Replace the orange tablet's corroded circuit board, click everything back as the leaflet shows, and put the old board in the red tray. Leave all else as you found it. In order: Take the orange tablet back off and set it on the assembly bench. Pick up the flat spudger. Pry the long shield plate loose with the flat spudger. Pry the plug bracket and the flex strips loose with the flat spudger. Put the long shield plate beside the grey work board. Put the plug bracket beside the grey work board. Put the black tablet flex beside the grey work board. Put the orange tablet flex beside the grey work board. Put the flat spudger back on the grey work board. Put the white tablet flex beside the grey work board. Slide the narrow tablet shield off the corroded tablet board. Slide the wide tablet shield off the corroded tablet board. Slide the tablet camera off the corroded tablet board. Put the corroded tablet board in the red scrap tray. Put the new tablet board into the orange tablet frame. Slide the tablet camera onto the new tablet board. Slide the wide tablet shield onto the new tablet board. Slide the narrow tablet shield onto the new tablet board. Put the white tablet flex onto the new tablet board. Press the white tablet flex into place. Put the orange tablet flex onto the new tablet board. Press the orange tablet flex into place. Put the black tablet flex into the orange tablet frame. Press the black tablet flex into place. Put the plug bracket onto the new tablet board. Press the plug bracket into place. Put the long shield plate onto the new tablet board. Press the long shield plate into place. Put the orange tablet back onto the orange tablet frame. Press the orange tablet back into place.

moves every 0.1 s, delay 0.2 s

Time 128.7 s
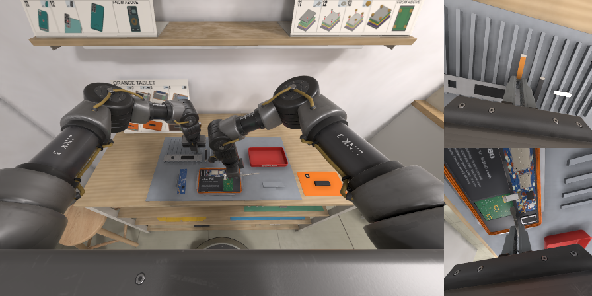C552 R520661327527596500500500600005e549558324 L468666365500599512600500501010e428562326 E500552

L500500500
hold
R500500500
R499501500 L500500500500500500507
R497504500
R496506500 L500498500
R497506500500500499500 L500493500
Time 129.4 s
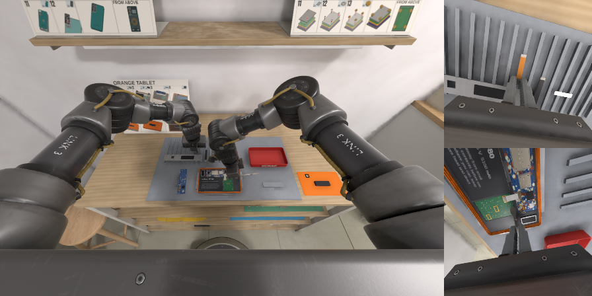C552 R520661327527596500500500600005e549558324 L468666366500599512600500501015e428563326 E500552

R497504500 L500486500
R497502500 L500479499
R496500499 L500478499e497481501
R496500499 L500482500
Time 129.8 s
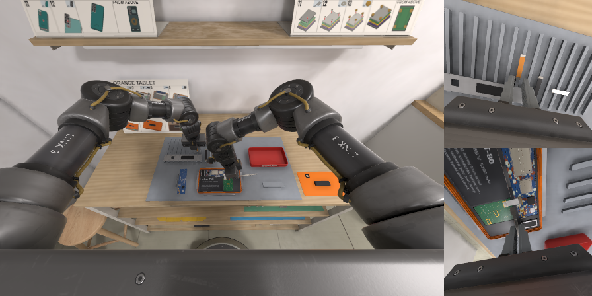C552 R519664327528596500500500600005e547560324 L468662366500599513600500501017e427561326 E500552

R497500500503499500500 L500489500
R497500501509497501500
R498500501515495501500
R498499500517495501500e490496498
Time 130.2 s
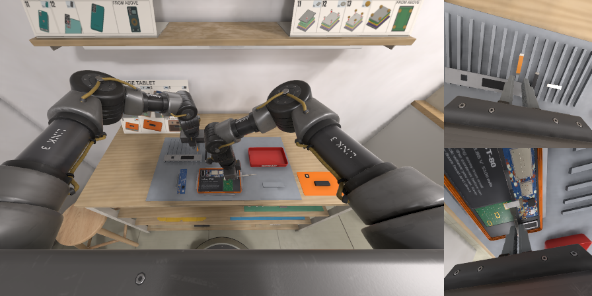C552 R518664327528596501499499600005e546560323 L468656366500599513600500501017e426555326 E500552

R497499500514496500500
hold
R500500500499500500500
R502500500490503500500
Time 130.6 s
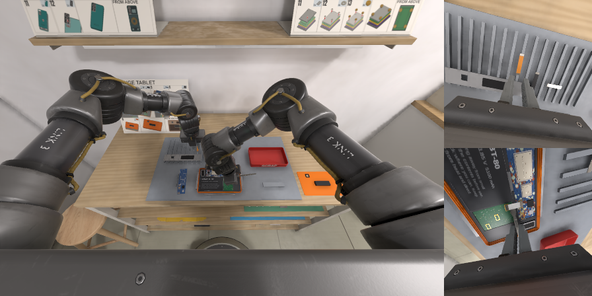C552 R517663327527593523493478597005e543559323 L468656366500599512600500501017e426555326 E500552

R502500500484505500500
R501500500481505500500
R501500499485504500500
R502500499
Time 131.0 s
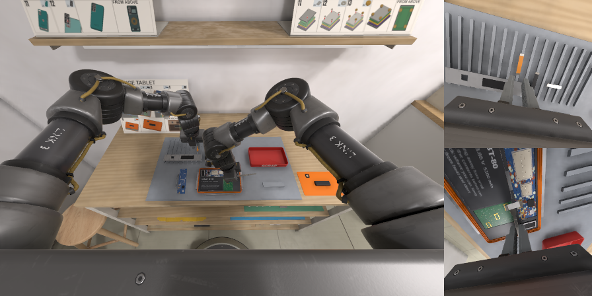C552 R517663327528595512496488599005e544559323 L468656366500599512600500501017e426555326 E500552

R503499499498501500500
R504499500
R505497500
R506495500
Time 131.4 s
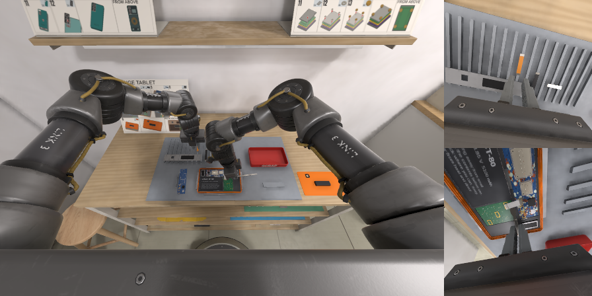C552 R518663327528596498500502600005e546559324 L468656366500599512600500501017e426555326 E500552

R511491500501500501500 L503500497501500500500
R519488499501500502500 L509500492502500500500
R531488498501499502500 L518500482505500500500
R542491496500499502500 L529500472508500500500
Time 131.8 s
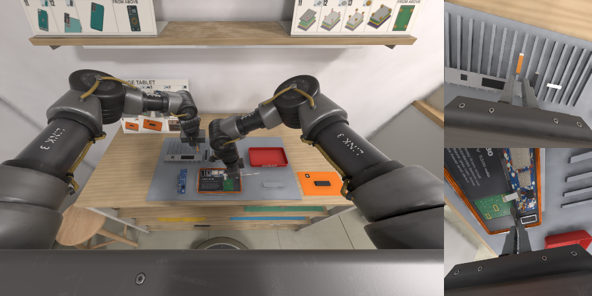C552 R522661327527596499500501600005e550558324 L469656365500599513600500501017e426555326 E500552

R550494495500500502500 L537501464510500500500
R553496494500500503500 L541501460511500500500
R553498494e555492497 L543502458511500500500
R550498494500500502500 L543501458511500500500
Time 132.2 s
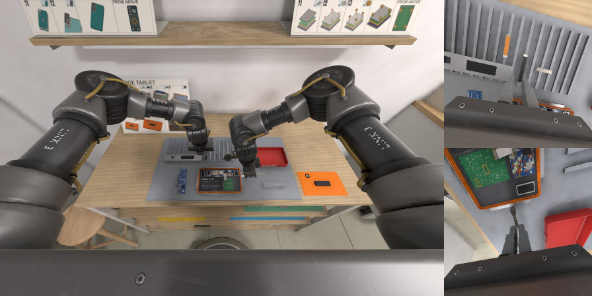C552 R538657326524597500499500600005e566553326 L480656354500597524600500501017e429555326 E500552

R542498495 L542501459511500500500e554506497
R529499496500501501500 L539501461511500500500
R517500498 L533501467510500500500
L524501475507500500500
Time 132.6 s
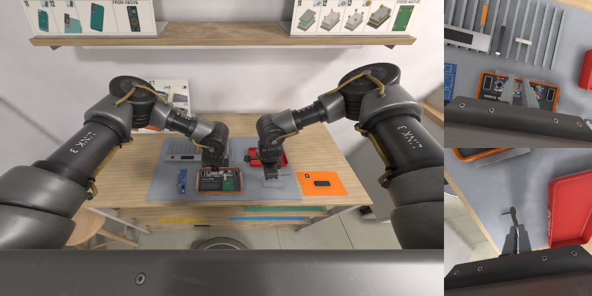C552 R556657324521598500499500600005e587551324 L497657337500592539600500501017e445558326 E500552

R501499500 L513500486504500500500
L505500494
hold
hold
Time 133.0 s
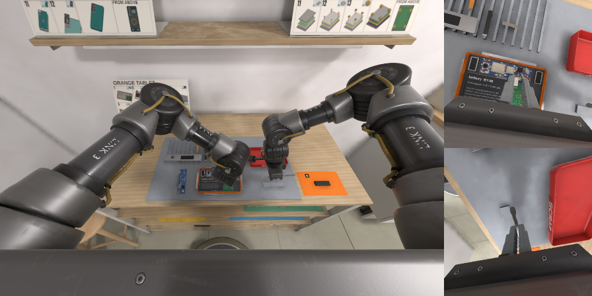C552 R559657323521598500500500600005e591550323 L505657329500588547600500500017e462561322 E500552

hold
hold
hold
L499504502505500500500
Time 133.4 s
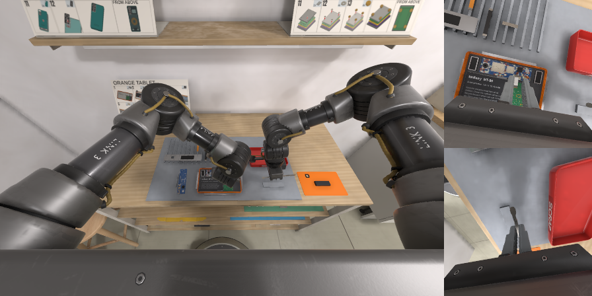C552 R559657323521598500500500600005e591550323 L505657329500588547600500501017e463561322 E500552

L499508503510500500500
L500513504516500501500
L500514506518500501500
L501515504515500500500
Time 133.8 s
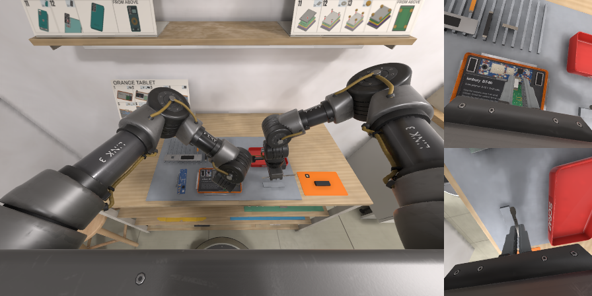C552 R559657323521598500500500600005e591550323 L505659329500584554600500501017e466563321 E500552

L501512502509500500500
L500508501
L499505500
hold
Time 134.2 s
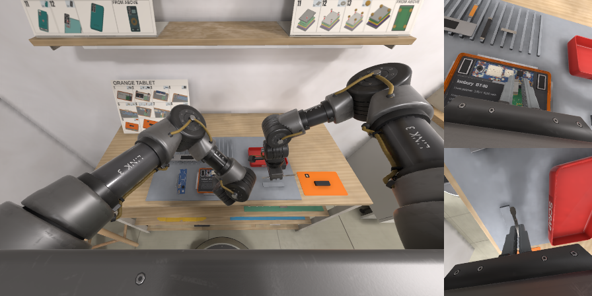C552 R559657323521598500500500600005e591550323 L505664331499574567600500501017e475572316 E500552

hold
L499503500499500500497
hold
hold
hold
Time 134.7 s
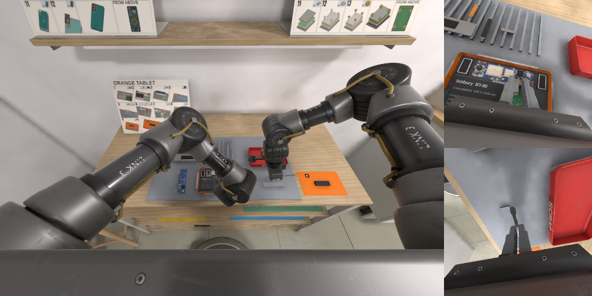C552 R559657323521598500500500600005e591550323 L506665331499573569600500501017e476573316 E500552

L500503500500500500497
hold
L500503500499500500497
hold
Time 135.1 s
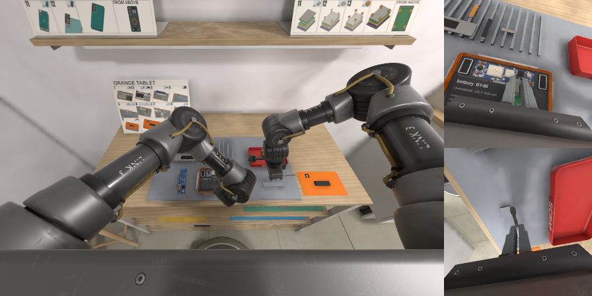C552 R559657323521598500500500600005e591550323 L505665331500573569600500501012e476573316 E500552

hold
hold
hold
hold
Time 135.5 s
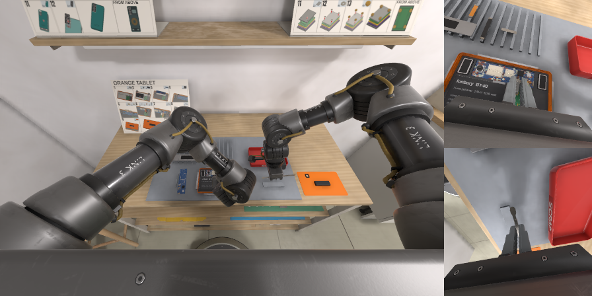C552 R559657323521598500500500600005e591550323 L506665331500573569600500501010e476573316 E500552

L500501500
L500498500
L500496500e503493500
L499494500e504490500
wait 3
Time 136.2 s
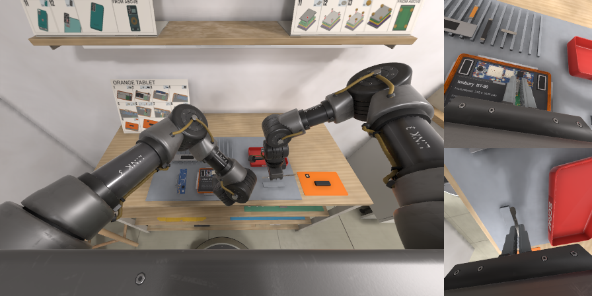C552 R559657323521598500500500600005e591550322 L505663331500573568600500501010e477570315 E500552

hold
R499500501500506501500 L499496503
R498499502500515501500 L496492508
R497498504500529502500 L490489519501500500500
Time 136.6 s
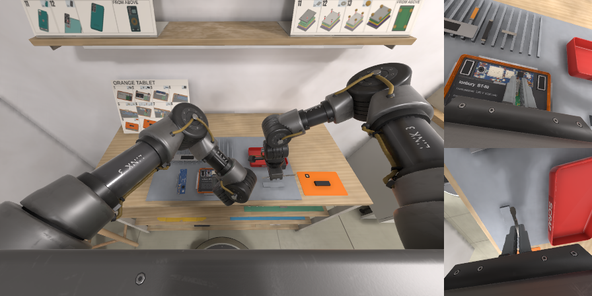C552 R559657323521598500500500600005e591550323 L505663331500573568600500501010e477570315 E500552

R495497506501540503500e509502497 L484490531
R493496508502548503500e512503497 L479494543
R493496509502550503500e513504496 L477499548e447496517
R493496509502552503500 L478504545e443510512
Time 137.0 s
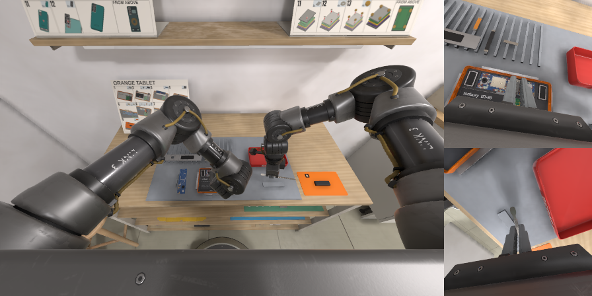C552 R558656325517598494534500594005e594551322 L502659338499573569600500501010e471566319 E500552

R492497509503552503500 L481509537e452513508
R493496507504553502500 L487510524e471511502
R495497502504553501500 L494510512e484512499
R497498493504553500500 L499508503e490513498
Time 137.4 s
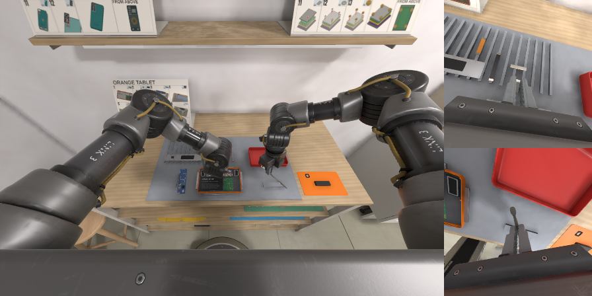C552 R555654328506599488587500549005e600553320 L494661355499573568600500501010e452567324 E500552

R498499484504553500500 L500505500500500500507e493510499
R498499476503553499500 L499502500e496506499
R498499472503553499500
R499500471503553498500 L500496500
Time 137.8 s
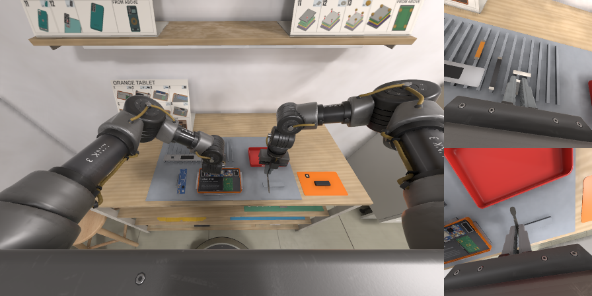C552 R553654327498600492598500479005e606557317 L492664358499573568600500501010e446571324 E500552

R500501470502553498500 L500491500
R500501472502550497500e495499503 L500483499500501500500
R500503473501547497500e488495506 L500479498500504500497
R500509479500537497500e487501506 L500480496501511500500
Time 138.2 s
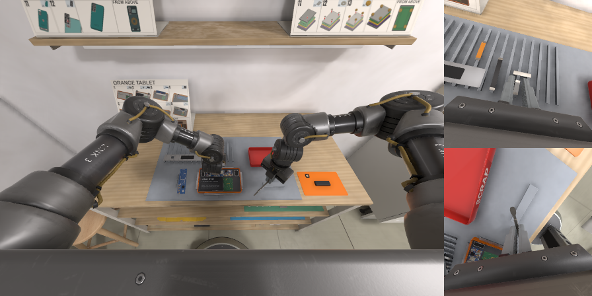C552 R553653316496600498559501419005e611561314 L492663358499573569600500501017e446571324 E500552

R500516485500525498500e492512503 L499486492502519500500
R500521493500513499500e496517500 L499493488502526499500e451485502
R500522498 L498497486502530499500e438491498
R500520500 L497500485502531499500e434501493
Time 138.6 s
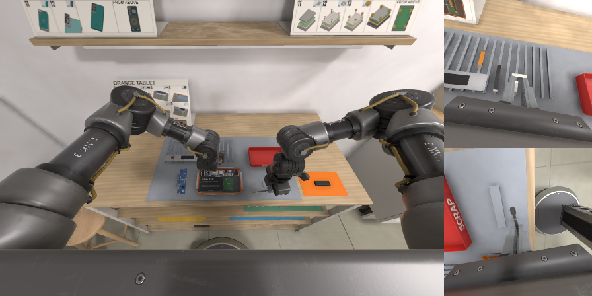C552 R553657307500600500511500401005e607562316 L492655357509572569599501487014e440563326 E500552

R499515500 L498500485503533498500e437508488
R500511499 L499499484503534497500e439516483
R500508500 L499499482503537496500e439521478
R500505500500500500510 L498500479503539496500e441523474
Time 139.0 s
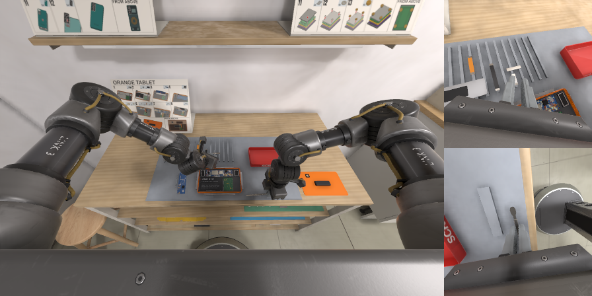C552 R553665306500600500507500400005e607568315 L492655351536570561586501448014e417562324 E500552

R500502500500500500508 L497500478503540495500e452520475
R500499500 L496501478502539495500e463517478
R500495500 L496501478501538496500e476513484
R500490500 L496501480501533497500
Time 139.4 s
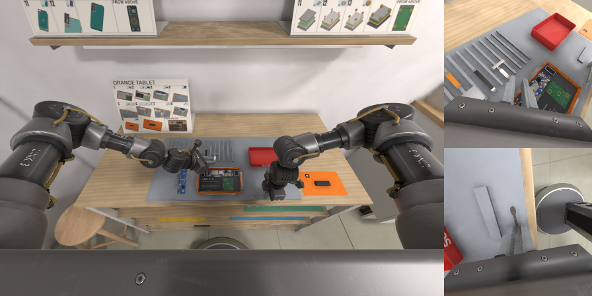C552 R553667306500600500507500400015e607570315 L491655343565566538550500413014e395570315 E500552

R501488500 L496501485500525497500
R501487500 L497501490500517498500
R500488500
R499486500500499500506
